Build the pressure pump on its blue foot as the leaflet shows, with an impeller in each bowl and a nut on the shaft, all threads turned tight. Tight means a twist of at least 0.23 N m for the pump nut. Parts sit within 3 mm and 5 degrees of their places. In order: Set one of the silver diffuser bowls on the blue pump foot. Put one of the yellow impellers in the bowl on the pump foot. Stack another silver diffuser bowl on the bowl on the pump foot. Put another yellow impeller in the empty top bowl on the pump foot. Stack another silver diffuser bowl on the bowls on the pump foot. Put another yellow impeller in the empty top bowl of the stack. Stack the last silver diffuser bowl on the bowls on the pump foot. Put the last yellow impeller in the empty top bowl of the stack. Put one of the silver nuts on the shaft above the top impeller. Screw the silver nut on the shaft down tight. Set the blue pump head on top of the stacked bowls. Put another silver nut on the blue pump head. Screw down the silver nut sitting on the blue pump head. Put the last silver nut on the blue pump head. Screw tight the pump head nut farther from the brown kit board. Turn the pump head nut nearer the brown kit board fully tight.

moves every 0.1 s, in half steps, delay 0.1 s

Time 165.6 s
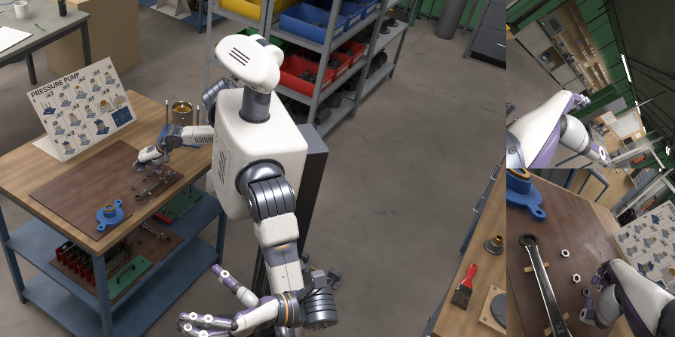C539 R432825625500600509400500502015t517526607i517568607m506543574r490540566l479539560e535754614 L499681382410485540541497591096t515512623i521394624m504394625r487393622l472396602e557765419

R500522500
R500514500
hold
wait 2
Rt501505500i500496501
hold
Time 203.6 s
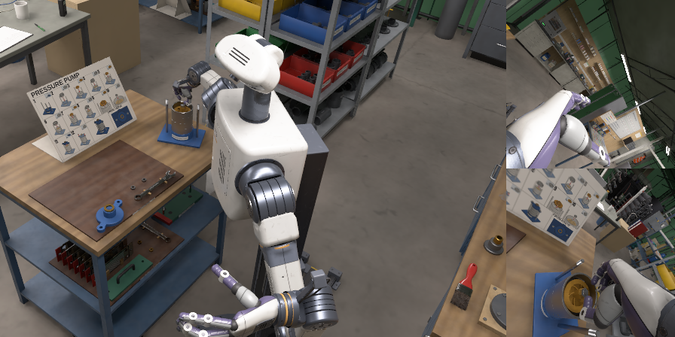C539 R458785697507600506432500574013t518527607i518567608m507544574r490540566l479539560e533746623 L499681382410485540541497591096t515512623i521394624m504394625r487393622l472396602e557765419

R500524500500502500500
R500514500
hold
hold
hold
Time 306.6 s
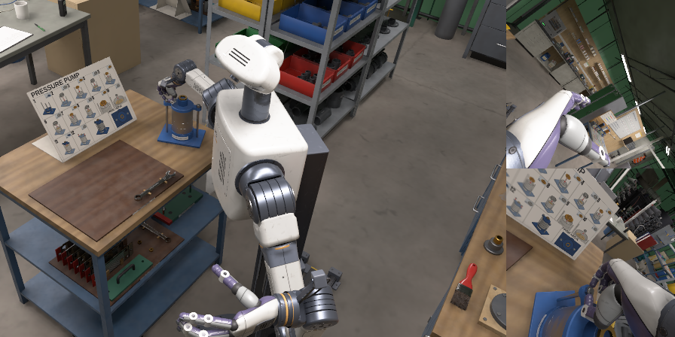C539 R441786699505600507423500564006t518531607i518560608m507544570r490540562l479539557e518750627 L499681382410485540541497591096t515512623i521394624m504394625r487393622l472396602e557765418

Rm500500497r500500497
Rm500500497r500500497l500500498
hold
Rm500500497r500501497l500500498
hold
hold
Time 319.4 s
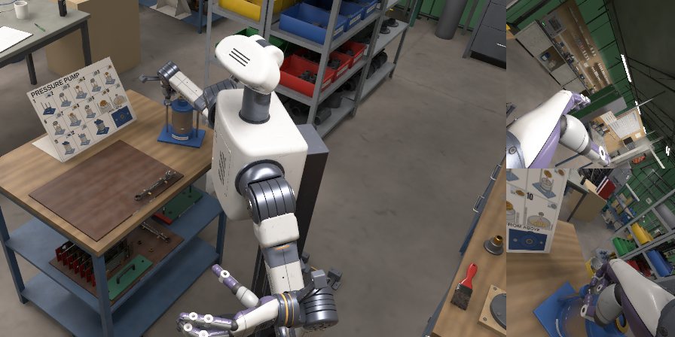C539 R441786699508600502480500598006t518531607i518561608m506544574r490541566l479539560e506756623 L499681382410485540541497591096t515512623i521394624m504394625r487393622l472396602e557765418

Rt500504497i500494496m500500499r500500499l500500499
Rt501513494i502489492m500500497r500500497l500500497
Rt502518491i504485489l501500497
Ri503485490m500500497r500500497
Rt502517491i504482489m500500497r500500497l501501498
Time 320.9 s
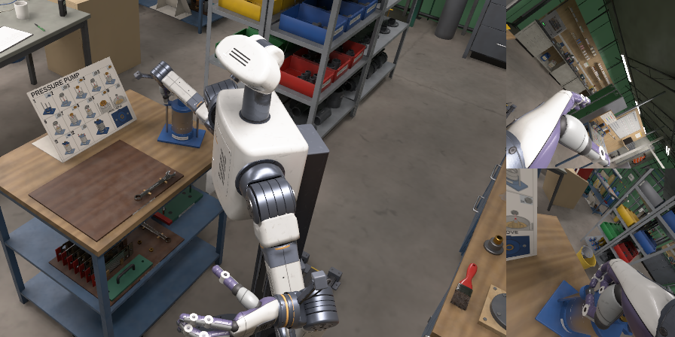C539 R441786698508600500510500599005t516532607i518560608m506544563r490542557l478541551e500756623 L499681381410484540541497591096t515512623i521394624m504394625r487393622l472396602e557765419

R502510501498516499500
hold
hold
hold
R503510499498514499500
R504510499498526499500
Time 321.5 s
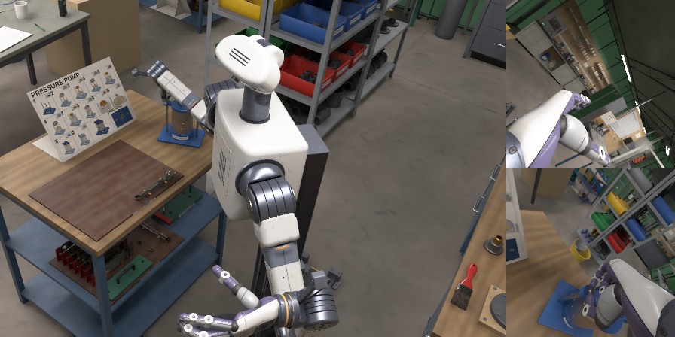C539 R441786698508600498521500598005t515532607i518560608m506545563r490542556l478542551e495756623 L499681381410484540541497591096t515512623i521394624m504394625r487393622l472396602e557765419

R503510499498522499500
hold
hold
R505510497501514498500t505517490i504483489r500501500
R505510497501526498500
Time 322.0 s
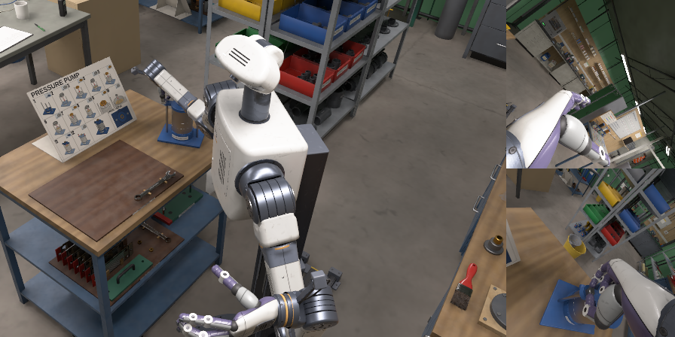C539 R441786698508600497533500594005t516532607i518560608m506545563r490542556l478542551e492756624 L499681381410484540541497591096t515512623i521394624m504394625r487393622l472396602e557765419

R505510497498522499500
hold
hold
R505510497498516499500
R505510497498532499500
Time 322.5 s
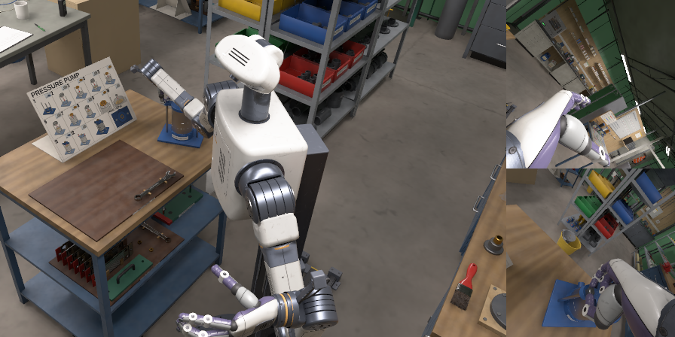C539 R441786698507600496544500590005t516532606i518560608m506545563r490543556l478542551e488755624 L499681382410485540541497591096t515512623i521394624m504394625r487393622l472396602e557765419

R505510497499542497500
R505510497501540498500
R505510497500526500500
hold
hold
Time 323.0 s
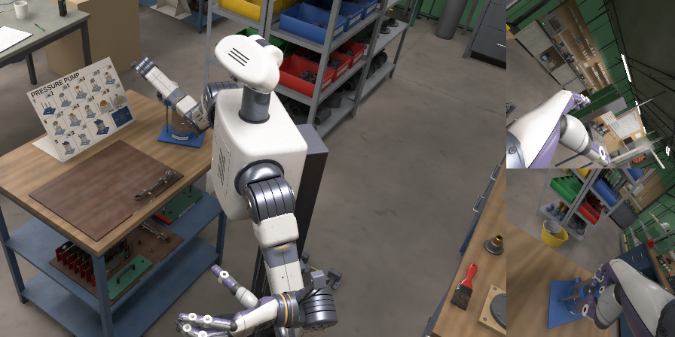C539 R441786698506600495567500575005t516532606i518560608m506545563r490543556l478542551e481752624 L498681381410485540541497591096t515512623i521394624m504394625r487393622l472396602e557765419

hold
hold
R505510497499516497500
R505510497498532499500
R505510497498540499500
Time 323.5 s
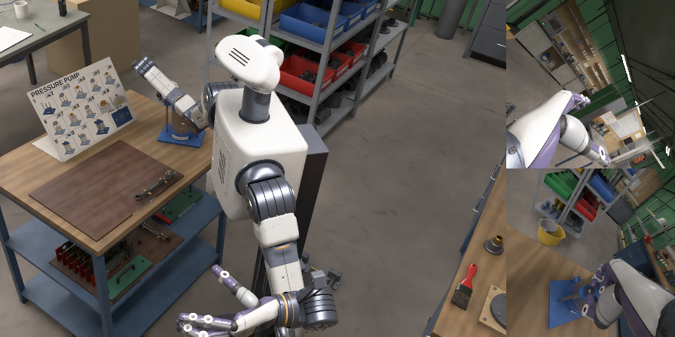C539 R441786698506600494572500570005t516532606i518560608m506545563r490543556l478542551e479752624 L499681381410484540541497591096t515512623i521394624m504394625r487393622l472396602e557765419

R505510497498540499500
R505510497498526499500
hold
hold
R505506497498498499500t504513493i503487493
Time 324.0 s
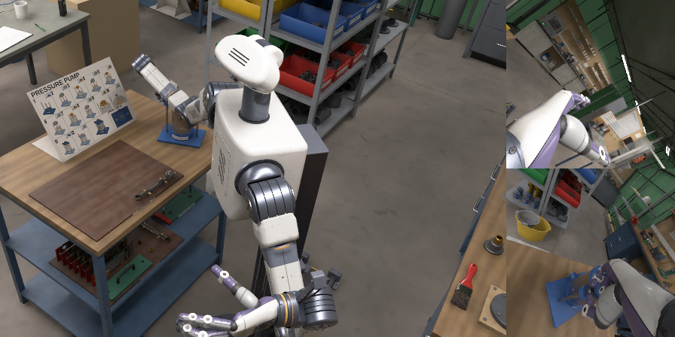C539 R441786698504600493584500553005t516532606i518560608m506545563r490543556l478542551e472748625 L499681381410485540541497591096t515512623i521394624m504394625r487393622l472396602e557765419

R505504497498492499500t501505498i501495498e516508501
R505502497500486500500t500499500i500501500e521510501
R502502501500486500500t498496500i498503500
R502502501500490500500t498494500i499506500
R502500501500494500500t499493501i499507499m500499505r500500503l500499504
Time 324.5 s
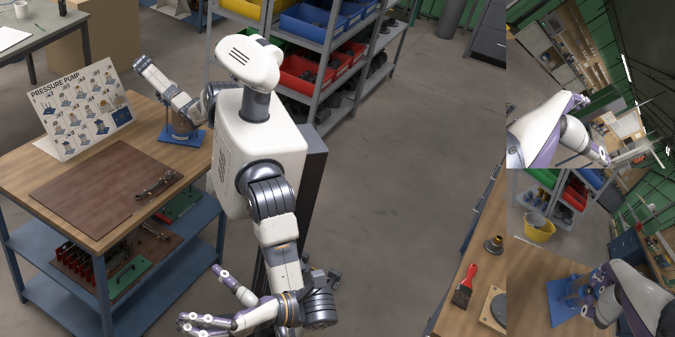C539 R442786697505600493579500561008t517530606i518561608m506545563r490543556l478542551e476749625 L499681382410485540541497591096t515512623i521394624m504394625r487393622l472396602e557765419

Rt500497500m500499506r500499504l500499503
Rt501501500i499502500m500500506r500498507l501498506
Rm500500506r500499504l500499503
Rm500500506r500500504
Rr500500502l500500502
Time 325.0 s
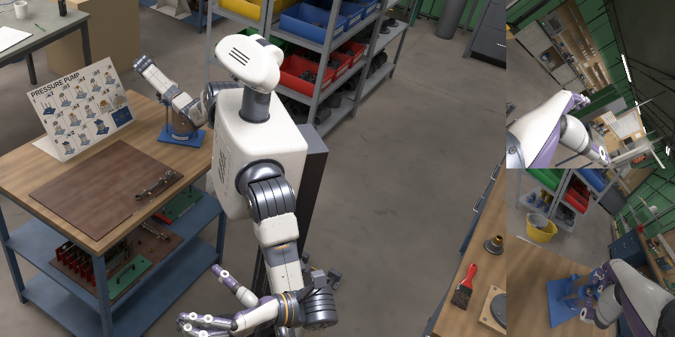C539 R442786697505600493578500562014t517527607i517567608m506544571r490541562l478540556e476750625 L499681382410485540541497591096t515512623i521394624m504394625r487393622l472396602e557765419

R500502500500486500500r500500502
R498502499501464498500r500500502
R498504499501440498500r500500502l500500502
R499504502500420500500r500499502
R501500503499416502500
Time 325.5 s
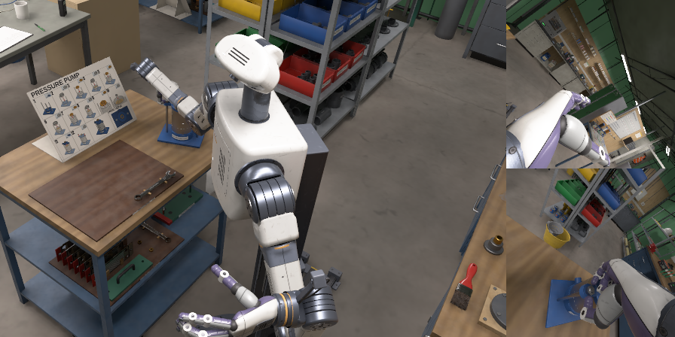C539 R441786698508600495556499583013t517528607i517567608m506544574r490541565l478539559e482753624 L498681382410485540541497591096t515512623i521394624m504394625r487393622l472396602e557765419

R501498503500426500500l501500501e578514501
R500500500500448500500
R500500500500474500500
hold
hold
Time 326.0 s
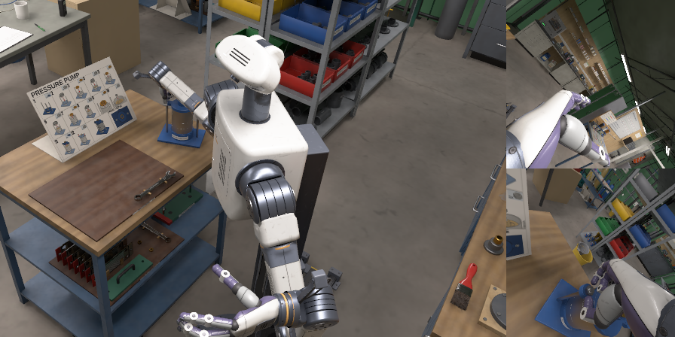C539 R442786698509600499512500599013t517528607i517567608m506544574r490540566l479539560e498756623 L499681382410485540541497591096t515512623i521394624m504394625r487393622l472396602e557765418

hold
R487502502499502502500
R477502501
R478500484499502502500
R489500469
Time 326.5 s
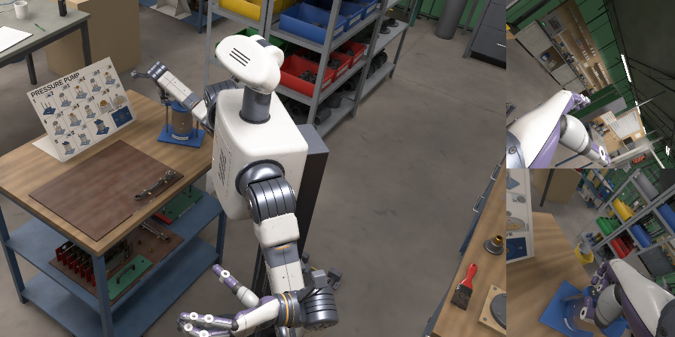C539 R439786698508600499513500599013t517528607i517567608m506544574r490540566l479539560e496756624 L499681382410485540541497591096t515512623i521394624m504394625r487393622l472396602e557765418

R504500480
R516500501
R527502507i500498499
R535500501
R539500490
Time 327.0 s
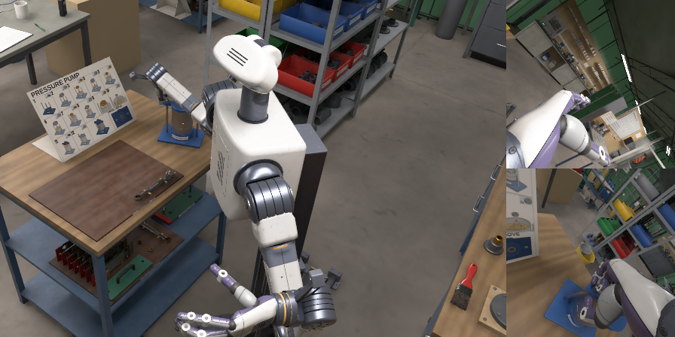C539 R438786695507600499512500599012t517527607i519565607m506544574r490540566l479539560e497758622 L498681382410485540541497591096t515512623i521394624m504394625r487393622l472396602e557765418

R544500487i498501501
R549500518
R550502552
R540502545i496502502
R507498511i498502501
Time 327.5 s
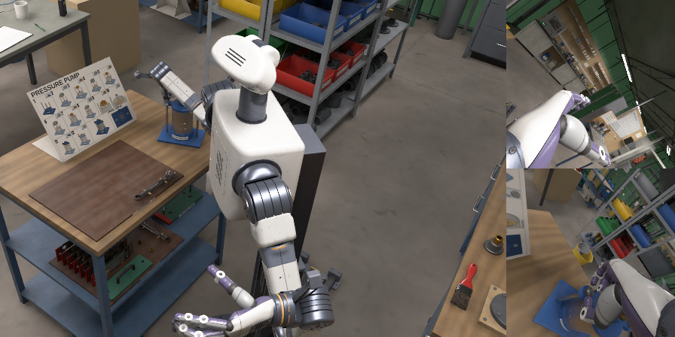C539 R444786700509600498513501599015t517525608i517566608m506544574r490540566l479539560e499757623 L498681381410485540541497591096t515512623i521394624m504394625r487393622l472396602e557765418

R480504504t500502498i500501500
R466506506e484490510
R468502513
R472502514
R470502482t512501500
